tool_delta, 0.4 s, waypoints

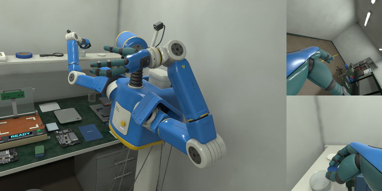R -449 383 1822, -24 65 72, 88 -17 45, 19, tips 15 29 124, 21 59 124, 4 67 126. L -101 151 612, -99 1 13, 12 -26 96, 96, tips 15 12 123, 21 -106 124, 4 -106 125. Base. Camera 1673, 4 39 92, 99 -11 0

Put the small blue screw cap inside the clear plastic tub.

R522493540501501500485t500510497i500497499m500493498 L500501500500500500500 B500500500
